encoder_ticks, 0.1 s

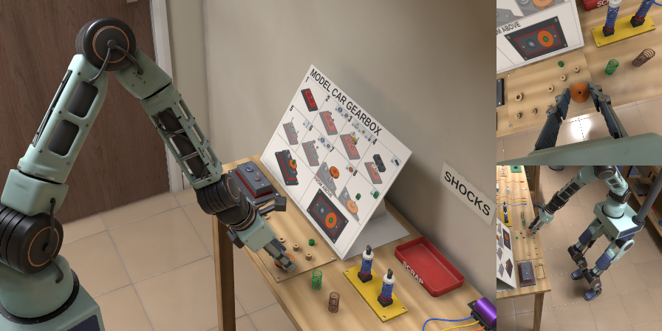R joints -20 42 -41 129 128 26 66, 525 -141 34, 51 -14 -85, -28 -96 -1, 44. Torso joints 362. Base. Camera -190 -873 1104, 50 60 -62, 76 -65 -1
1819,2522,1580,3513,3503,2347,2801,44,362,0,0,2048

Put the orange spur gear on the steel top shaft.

1824,2473,1593,3513,3453,2305,2828,36,362,0,0,2048
